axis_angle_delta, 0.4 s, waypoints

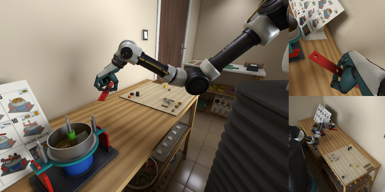R 593 -346 173, -1 -4 -100, 99 -13 -1, 11, tips 18 28 107, 18 64 108, 6 45 63, -10 43 56, -22 41 51. Base. Camera 492 265 425, -11 -90 -41, -99 11 2

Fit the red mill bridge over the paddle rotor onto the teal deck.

position: 0.0 0.0 6.6; gripper: 0.0; thumb: 0.0 0.7 -0.3; index: 0.2 -0.9 -0.4; middle: 0.0 0.0 0.0; ring: 0.0 0.0 0.0; little: 0.1 -0.1 0.0
base: 0.0 0.0 0.0
